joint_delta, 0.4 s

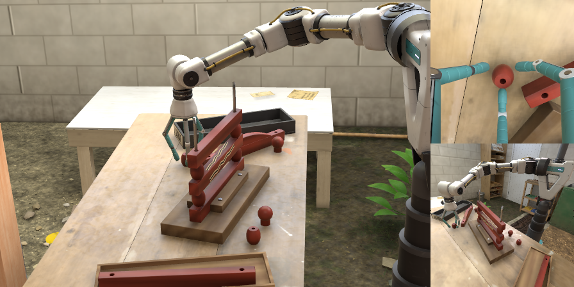R joints 81 57 -97 75 87 -71 -140, 622 -498 744, 0 0 -100, -94 35 0, 48, tips 0 -30 199, 27 15 199, -26 15 199. Torso joints 317. Base. Camera 494 1457 1612, 2 -92 -39, -100 0 -4

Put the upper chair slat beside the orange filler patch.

R547520496533511460510522t500489500i509506500m490506500 B500500500
